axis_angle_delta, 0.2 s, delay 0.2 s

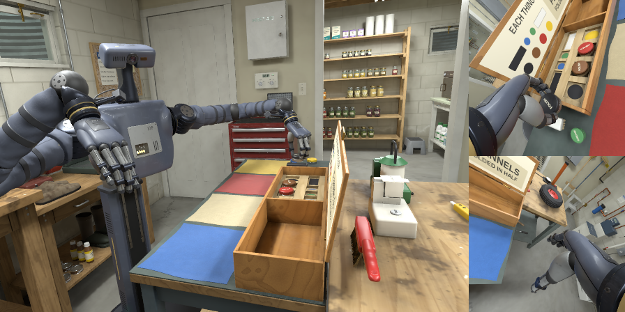R 468 -317 247, 0 0 -100, 100 0 0, 96, tips 15 -12 123, 21 106 124, 4 106 125, -13 107 122, -28 104 102. L 497 459 121, 0 0 -100, -92 38 0, 45, tips 15 -16 124, 24 -76 125, 7 -77 126, -10 -42 56, -22 -42 51. Base. Camera 1039 -618 432, -61 75 -25, 78 62 -7

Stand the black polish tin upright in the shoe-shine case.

right position: 0.0 0.0 0.0
left position: 0.5 -6.0 -1.6; rotation: 0.01 -0.03 -1.00 6.8; gripper: 3.0; thumb: 0.1 -1.7 -0.3; index: -0.1 0.9 -0.2; middle: 0.0 1.0 -0.2; ring: 0.0 0.0 0.0; little: 0.0 0.0 0.0
base: 0.0 0.0 0.0
